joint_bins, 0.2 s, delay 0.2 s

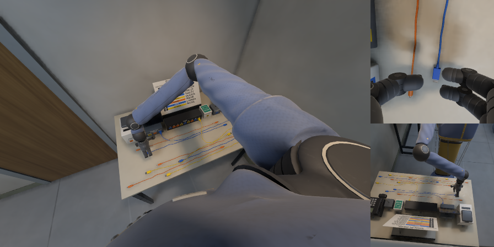R joints 82 10 -121 101 -56 -22 -6, 632 81 64, 14 5 -99, -99 -7 -15, 26, tips 0 -25 159, 15 24 160, -15 23 161. Torso joints 930. Base. Camera 128 -32 938, 56 -23 -79, -38 -92 0

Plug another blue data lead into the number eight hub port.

128 128 128 129 128 126 128 43 128 128 128 128 128 128 128 128 128 128 128 128 128
